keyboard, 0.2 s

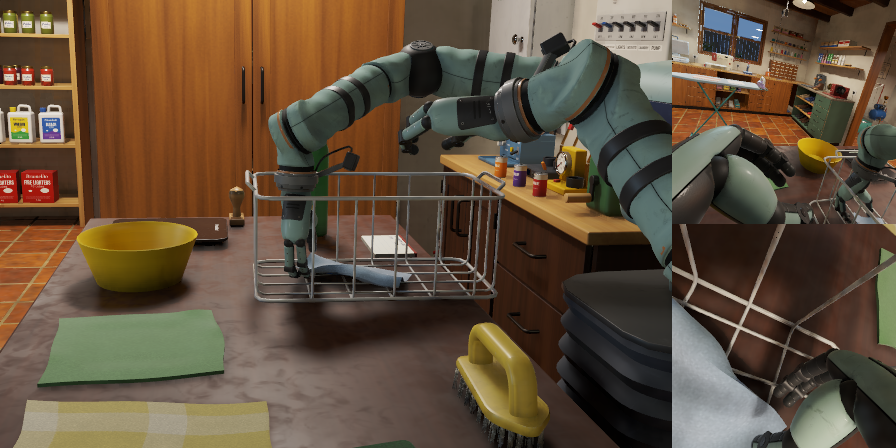R -36 333 1132, 17 84 52, -26 54 -80, 38, tips 12 13 105, 18 64 107, 3 64 106. L 113 111 866, -20 52 83, 98 8 19, 28, tips 13 -19 105, 18 -59 105, 3 -60 105. Camera 370, 1 24 97, 100 -2 0

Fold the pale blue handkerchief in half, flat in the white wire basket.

R> r23 s1 k2 e1 j1 z8 middle 0 2 0
